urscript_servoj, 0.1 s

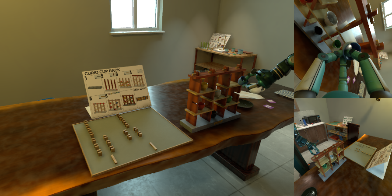R joints 66 25 105 38 -99 52, 384 -482 254, 43 -72 -55, -60 -68 42, 2, tips 0 -8 152, 9 5 153, -7 4 153. Torso joints 707. Base. Camera 888 564 605, 3 -92 -39, -100 -4 2
servoj([1.1521, 0.4408, 1.8338, 0.6625, -1.7207, 0.9060])
rq_move(252)
set_thumb([0.000, -0.008, 0.152])
set_index([0.009, 0.005, 0.153])
set_middle([-0.007, 0.004, 0.153])
set_torso([0.707])
set_base([0.000, 0.000, 0.0000])

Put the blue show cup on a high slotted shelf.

servoj([1.1565, 0.4598, 1.7936, 0.6632, -1.7061, 0.8903])
rq_move(255)
set_thumb([0.000, -0.005, 0.151])
set_index([0.005, 0.002, 0.150])
set_middle([-0.003, 0.003, 0.151])
set_base([0.000, 0.000, -0.0003])
